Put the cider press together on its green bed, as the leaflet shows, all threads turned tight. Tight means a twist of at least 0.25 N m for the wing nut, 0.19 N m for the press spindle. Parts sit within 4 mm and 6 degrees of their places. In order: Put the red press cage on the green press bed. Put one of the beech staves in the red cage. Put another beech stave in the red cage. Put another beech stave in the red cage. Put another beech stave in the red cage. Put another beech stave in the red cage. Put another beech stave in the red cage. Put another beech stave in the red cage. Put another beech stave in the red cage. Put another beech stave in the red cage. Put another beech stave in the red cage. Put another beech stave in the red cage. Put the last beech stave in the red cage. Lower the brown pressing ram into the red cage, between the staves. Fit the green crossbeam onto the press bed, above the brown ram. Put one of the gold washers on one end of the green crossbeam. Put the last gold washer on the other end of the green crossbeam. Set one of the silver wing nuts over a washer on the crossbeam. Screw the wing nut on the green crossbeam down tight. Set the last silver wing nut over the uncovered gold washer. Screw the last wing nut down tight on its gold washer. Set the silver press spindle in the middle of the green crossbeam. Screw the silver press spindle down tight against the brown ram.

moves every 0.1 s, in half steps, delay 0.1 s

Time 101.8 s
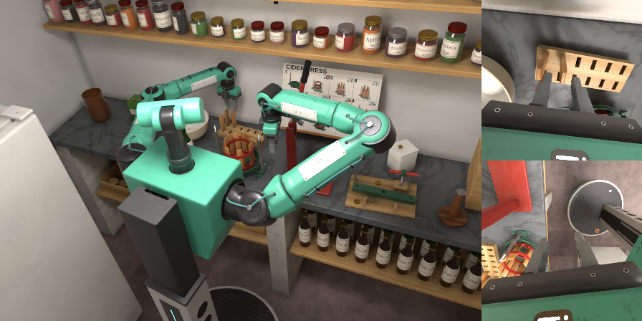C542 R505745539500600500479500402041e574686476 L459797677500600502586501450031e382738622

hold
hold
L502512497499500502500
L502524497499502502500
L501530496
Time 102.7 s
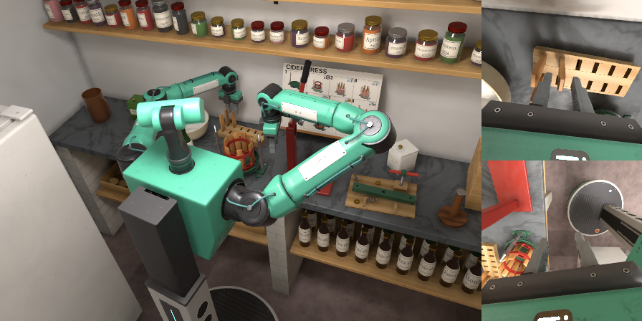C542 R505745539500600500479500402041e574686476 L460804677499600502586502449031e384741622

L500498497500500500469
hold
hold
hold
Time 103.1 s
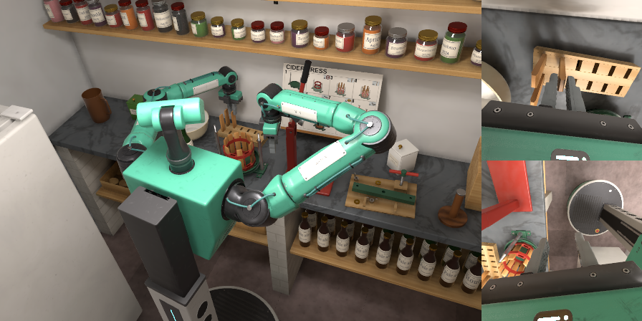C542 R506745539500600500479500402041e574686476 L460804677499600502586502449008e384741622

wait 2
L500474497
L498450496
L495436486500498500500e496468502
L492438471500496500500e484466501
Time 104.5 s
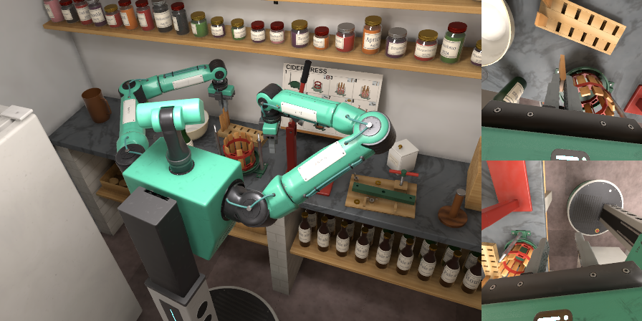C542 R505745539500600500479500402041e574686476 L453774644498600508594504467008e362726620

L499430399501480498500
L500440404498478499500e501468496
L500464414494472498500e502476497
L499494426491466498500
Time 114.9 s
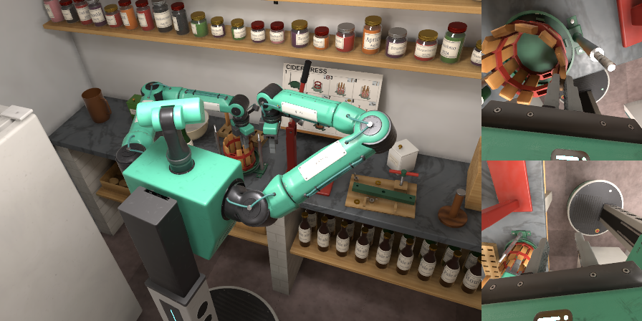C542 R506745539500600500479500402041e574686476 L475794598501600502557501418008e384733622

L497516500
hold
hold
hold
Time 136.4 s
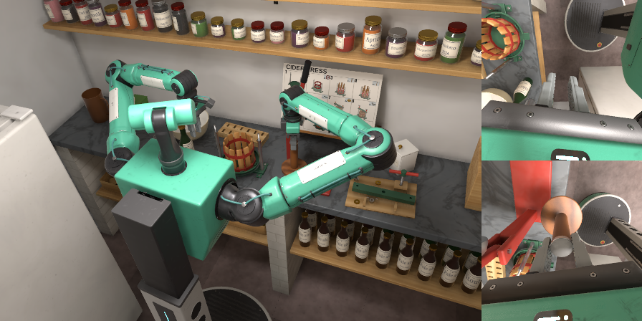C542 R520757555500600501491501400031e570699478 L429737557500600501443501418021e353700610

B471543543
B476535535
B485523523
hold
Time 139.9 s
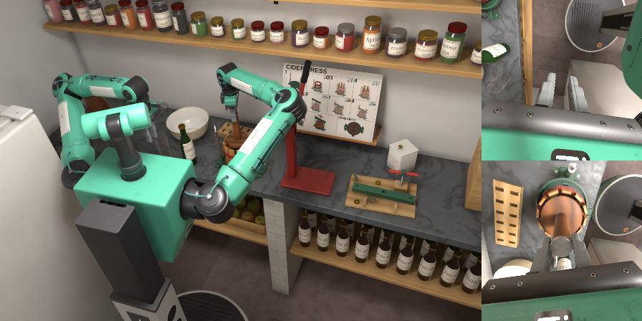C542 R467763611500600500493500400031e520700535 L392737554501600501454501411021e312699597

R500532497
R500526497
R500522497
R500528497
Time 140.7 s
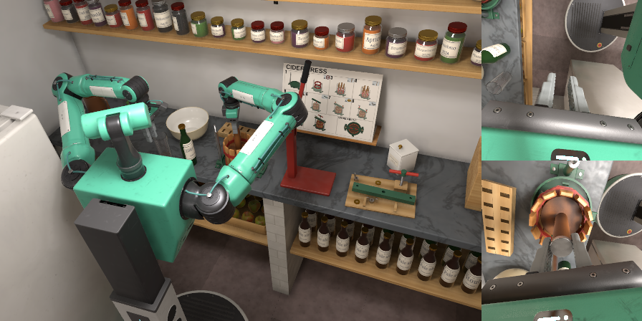C542 R466779611500600500492500400031e520706538 L392737554501600501454501411021e312699597

R500546497
R500532497
R498524496
R498522496
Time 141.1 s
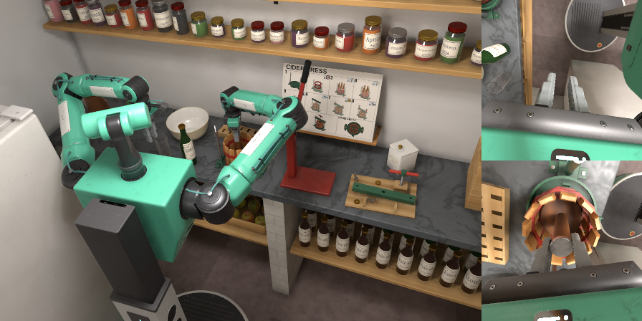C542 R467790612500600500492500400031e521712540 L393737554501600501454501411021e312699597

R500512497
hold
R501500498
hold
R500498497
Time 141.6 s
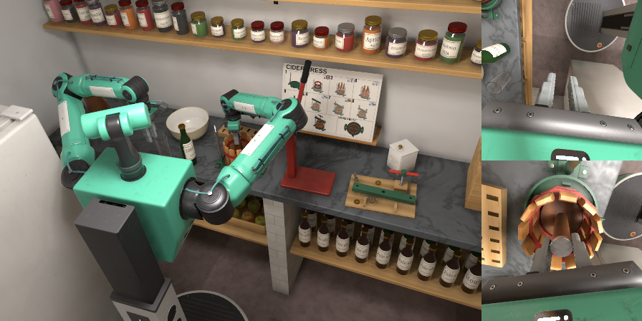C542 R466793611500600500492500400031e521713540 L392737554501600501454501411021e312699597

hold
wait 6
R500496497500500500516
R500498497
hold
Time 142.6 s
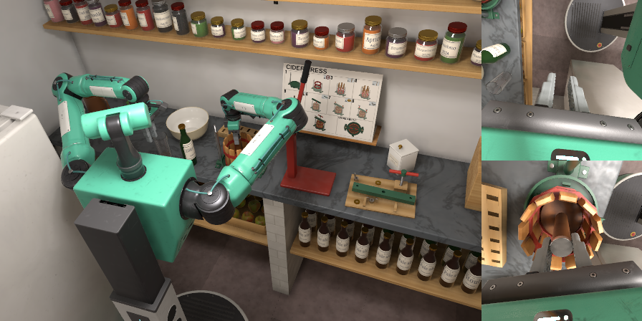C542 R466793611500600500492500400037e521713540 L392737554501600501454501411021e312699597

hold
hold
R500484497
R501462498
R507446485500502497500
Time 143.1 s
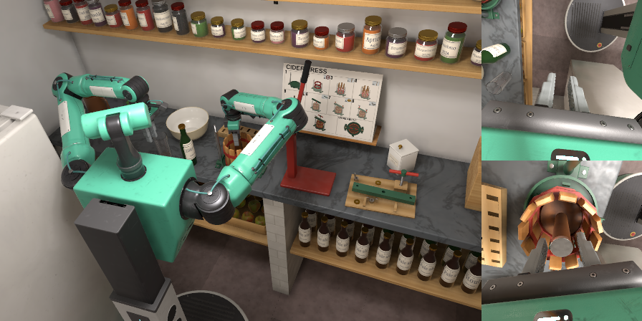C542 R466792611500600500492500400047e521713540 L392737554501600501454501411021e312699597

R514446463499506492511
R528456434500510487500
R543470407499512484500
R562486393497512485500e547470433
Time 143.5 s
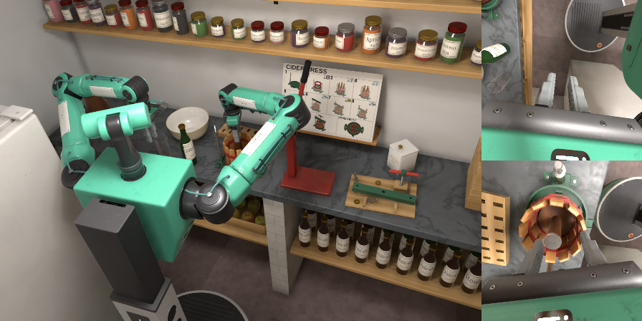C542 R469782604505600500488500401058e524706534 L392737554501600501454501411021e312699597

R574498390495510486500e554480423
R586510395497510488500e560496415
R595516402499510489500e563510407
R604522411497510490500e560518405
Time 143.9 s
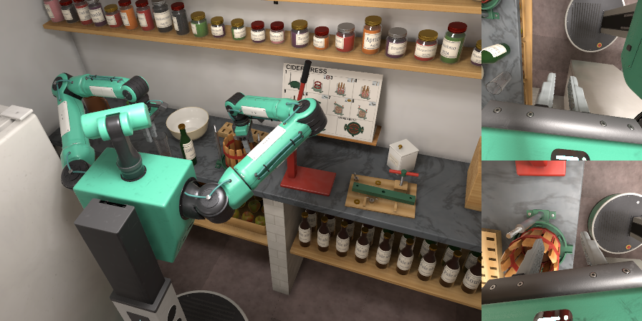C542 R484781582515599497480500402058e535701518 L392737554501600501454501411021e312699597

R609524417497510490500e555524401
R612528427498508493500e557554400
R616530435498506493500e551566401
R619534443498506493500e540566405
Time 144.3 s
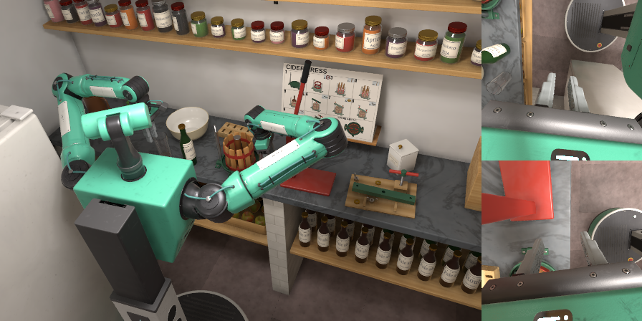C542 R506786565520598495474501403058e548708496 L393737554501600501454501411021e312700597

R622534450499506492500e531562408
R623534458499506492500
R624534464498506493500
R624536469498504493500e510548437
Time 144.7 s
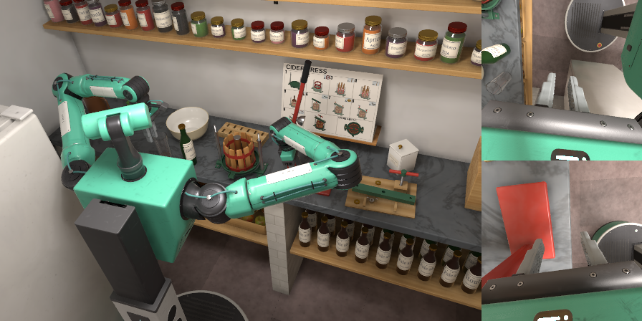C542 R531794554524597493470501405058e555721475 L393737554500600501454501411021e312700597

R626538473498504493500e506540449
R628538477498504493500e503528467
R628538485500504493500e501516483
R627538489500504493500
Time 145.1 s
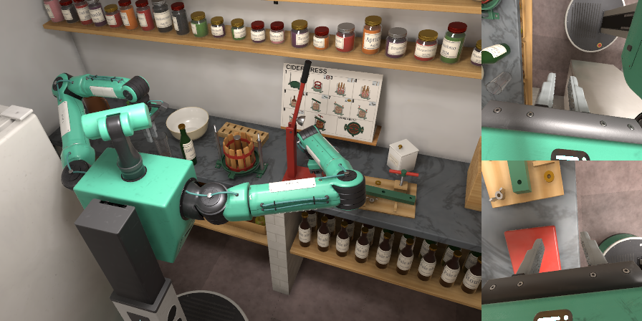C542 R557802549527596491467500406058e556729464 L393737554500600501454501411021e312700597

R627538492
R628538495499502494500
R628538497499502494500
R623538501499502494500
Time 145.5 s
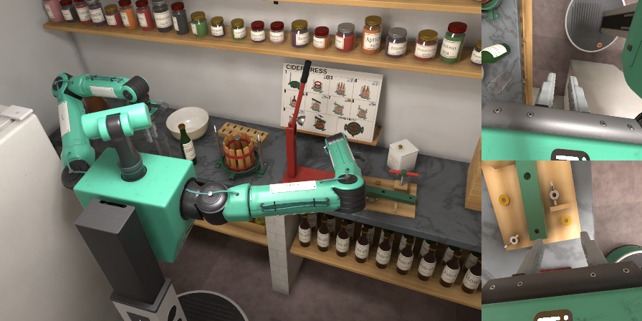C542 R584811546530595490464501407058e556731463 L393737554500600501454501411021e311700597

R615536505
R596528506501500496500
R571518506
R540508503500500497500
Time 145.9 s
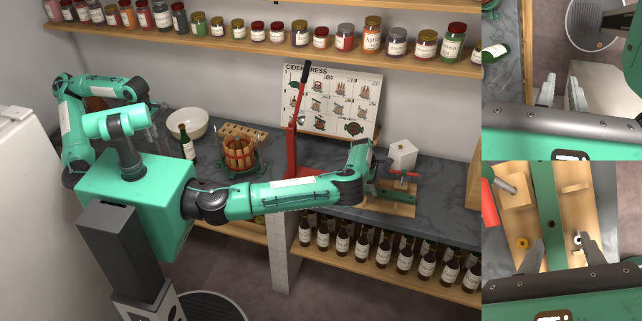C542 R608819546532594488463501407058e556734472 L393737554500600501454501411021e311700597

R515502504
hold
hold
hold
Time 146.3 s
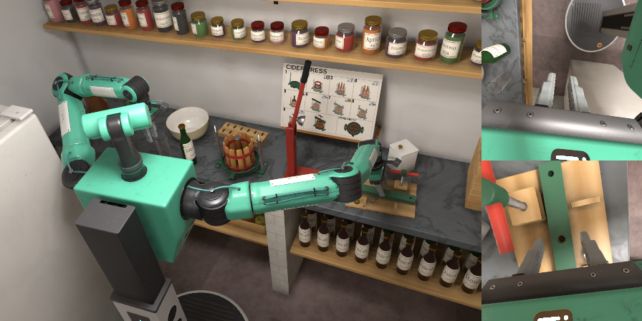C542 R614820547533594488463501407058e556735476 L393737554500600501454501411021e311700597

hold
hold
R496496499
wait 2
R497498500
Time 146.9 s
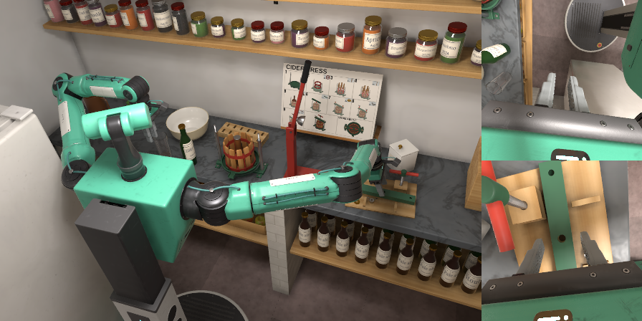C542 R614820547533594488463501407058e556735476 L393737554500600501454501411021e311700597

R494508501501502498500
R493520502
R497524500
R501520498
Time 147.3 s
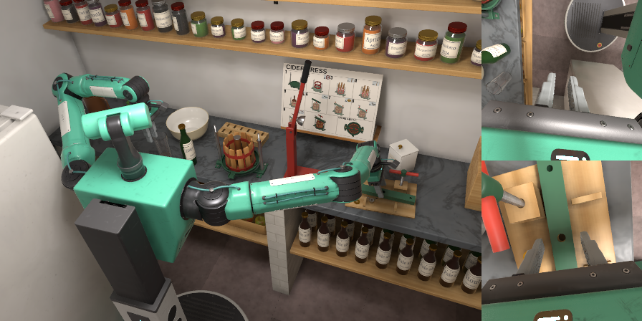C542 R613824548533594488462502407058e556736477 L393737554500600501454501411021e311700597

R502508497
hold
hold
R497496498501500498460
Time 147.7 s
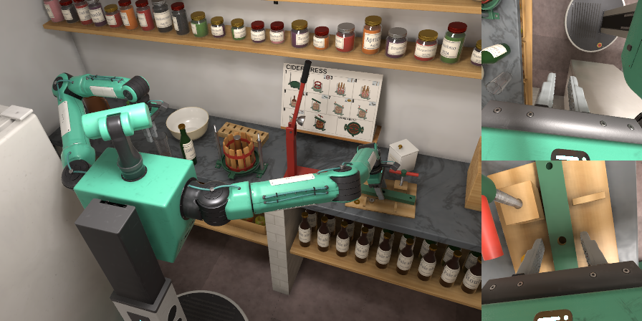C542 R614826547533594488462502407058e556737478 L393737554500600501454501411021e311700597

R497498498498500499460
R498498499498500499460
R498498499500500500490
R498498499501500498490
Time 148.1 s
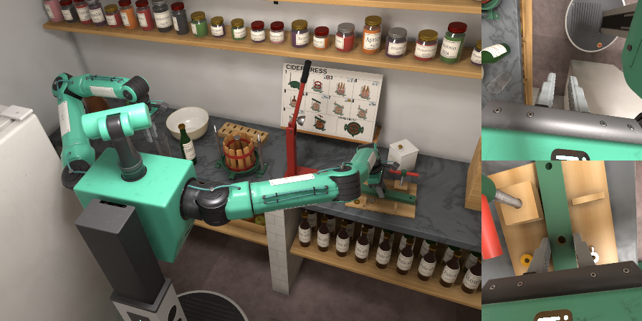C542 R614826547534593488462501407036e556737478 L393737554500600501454501411021e311700597

R498498499500500500490
hold
hold
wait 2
R496474499
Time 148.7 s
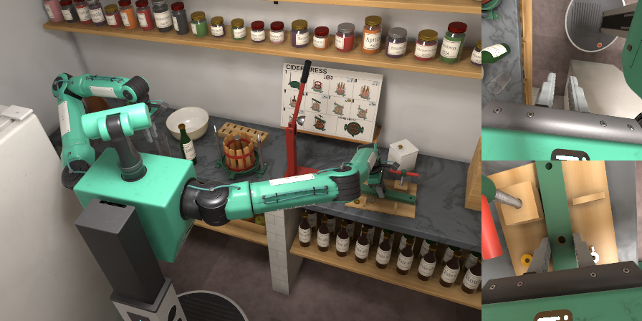C542 R614826547534593488462502407036e556737478 L393737554500600501454501411021e311700597

R490452497
R469438491
R438436485
R410434479502500501500
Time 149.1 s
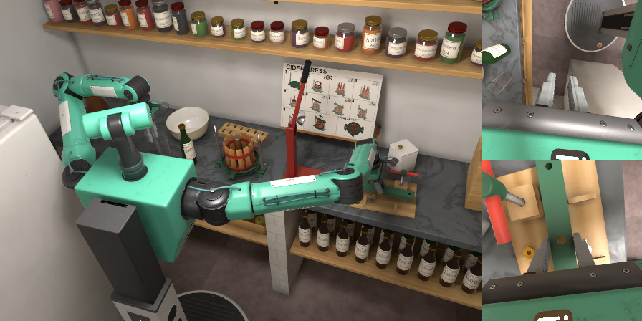C542 R610818546533593488462501407036e556734474 L393737554500600501454501411021e311700597

R392430480
R384430484
R382430490
R381430497
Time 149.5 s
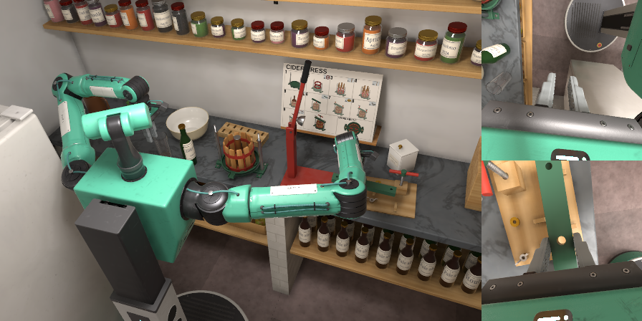C542 R591806543533594489463502407036e556733460 L393737554500600501454501411021e311700597

R380432502500500503500
R379434510e499480517
R379436516e501474528
R379436523498502499500e501468548
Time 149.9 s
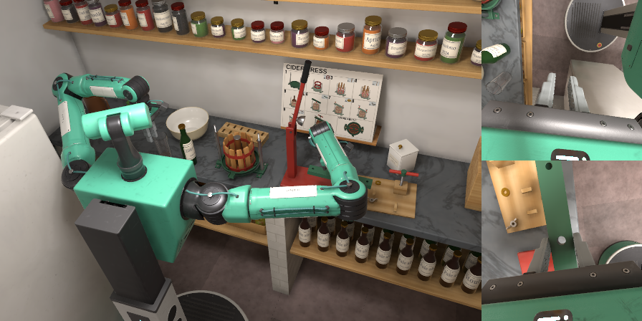C542 R564791544532594489463502407036e555731457 L393737554500600501454501411021e311700597

R378440527
R379442536
R380444542498502499500
R381448547e484452603
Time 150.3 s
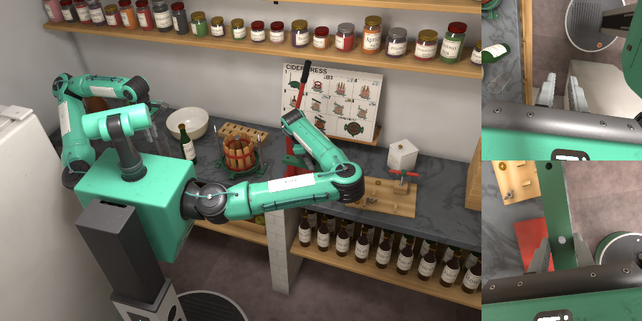C542 R540780551533594488462501408036e555725468 L393737554500600501454501411021e311700597

R381450553498502499500e475446612
R383454557500502497500
R384456562500502497500
R388460568497502498500e442438622
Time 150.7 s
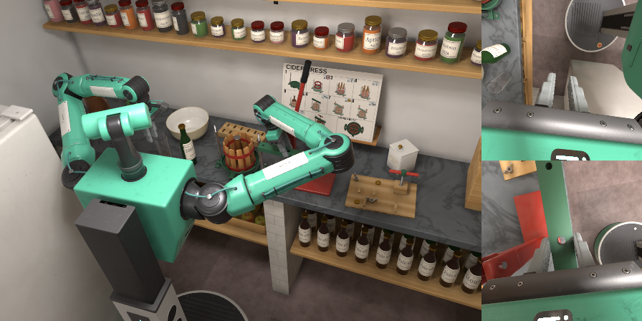C542 R517771562534593487460501408036e551715490 L393737554500600501454501411021e312700597

R391462573497502498500e429432619
R393464577500504497500e420442615
R394470580500502497500e409444609
R400476585500502497500e402454604
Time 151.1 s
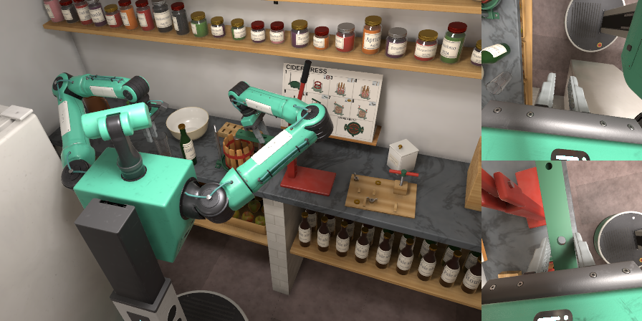C542 R495764578535592484458500409036e538703514 L393737554500600501454501411021e312699597

R403480587501502496500e399474602
R409488589501502496500e401494596
R417496588500500497500e405506588
R434516583e416522577
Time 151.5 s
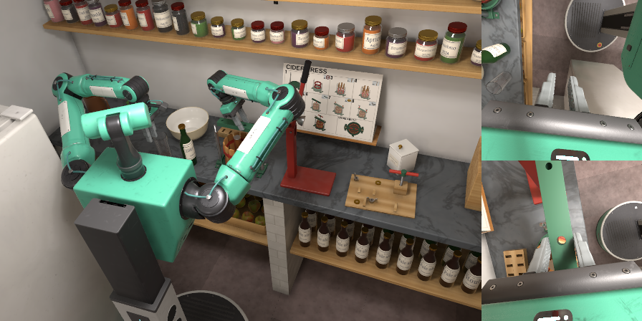C542 R476761597537591483456501410036e518696535 L392737554500600501454501411021e312699597

R451534573502496501500e431532563
R469544550
R484540528503496500500
R496524509
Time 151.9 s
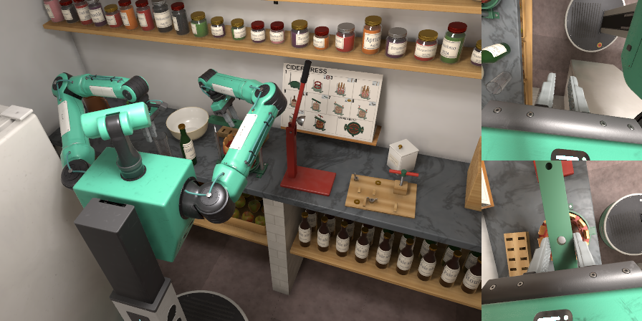C542 R466768611537591483458501409036e504701548 L392737555501600501454501411021e312699597

hold
hold
hold
hold
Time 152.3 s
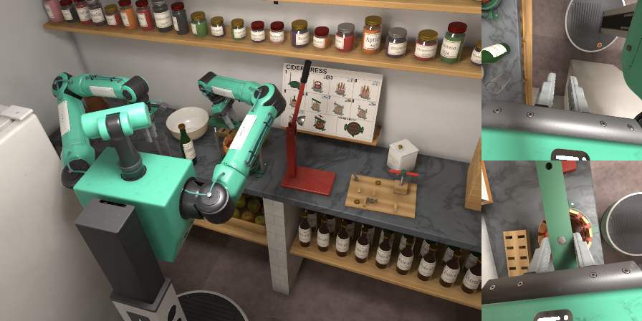C542 R466771612538591484459501409036e503703549 L392737554501600501454501411021e312699597

hold
R502496497
R504496495
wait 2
R500496497
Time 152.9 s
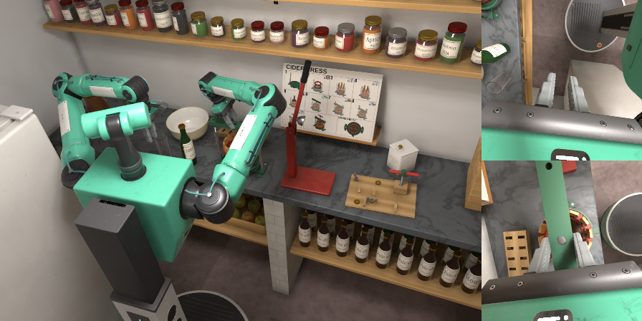C542 R467771611538591484459501409036e504703549 L392737554501600501454501411021e312699597

hold
R500498497
R500502497497502500500
R498506496
R500508497497500500500
R500508497
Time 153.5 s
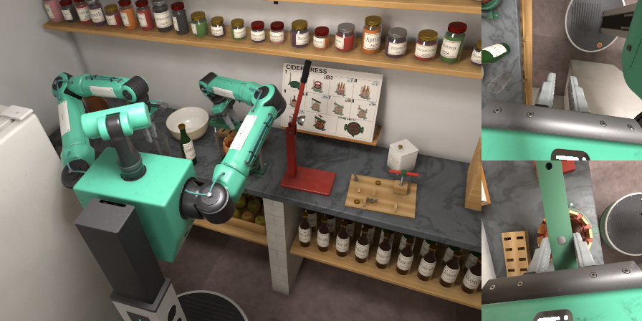C542 R467772611537591483458500409036e503704549 L392737554501600501454501411021e312699597

R500508497
R500508497
R500508497
R500508497
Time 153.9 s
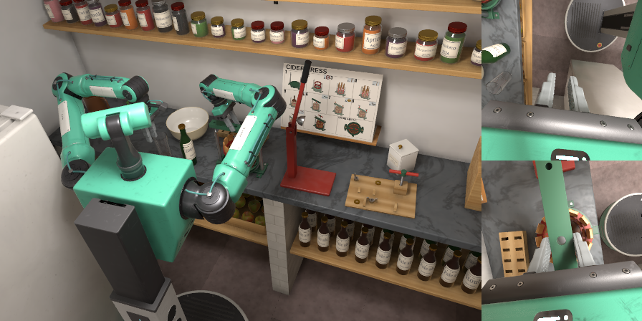C542 R466775611537591482458499409036e503705550 L392737554501600501454501411021e312699597

R500508497
R500506497
R500506497
R500508497
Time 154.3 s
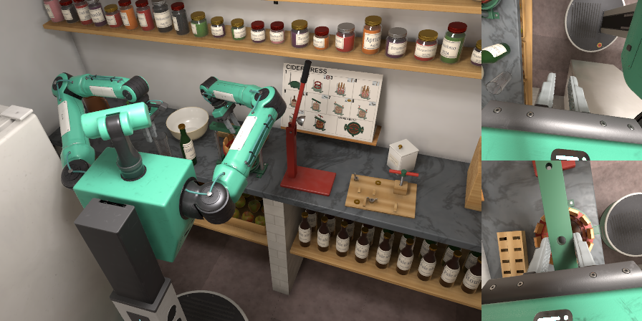C542 R466777611537591482458499409036e503707550 L392737554501600501454501411021e312699597

R500508497
R500508497
R500508497
R501508496
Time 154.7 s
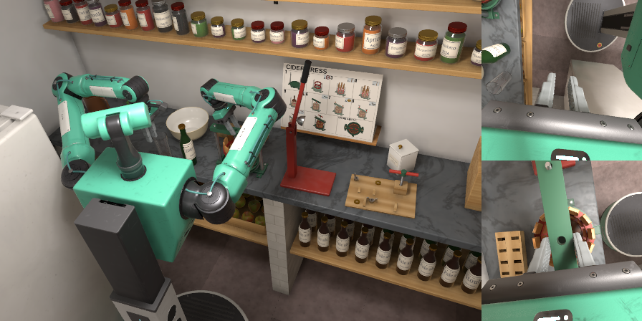C542 R466780611537591482458499409036e503708551 L392737554501600501454501411021e312699597

R501508496
R500506497
R500506497
R500504497
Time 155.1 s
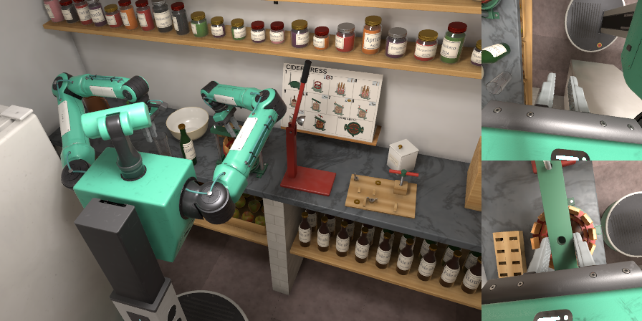C542 R467782611537591482458499409036e503709551 L392737555501600501454501411021e312699597

hold
R501502496
hold
hold
R500496497
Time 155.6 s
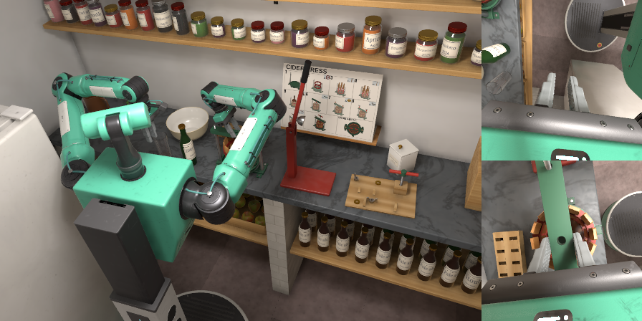C542 R466783611537591483458500409036e503710551 L392737554501600501454501411021e312699597

hold
hold
hold
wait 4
R500498497500500500517
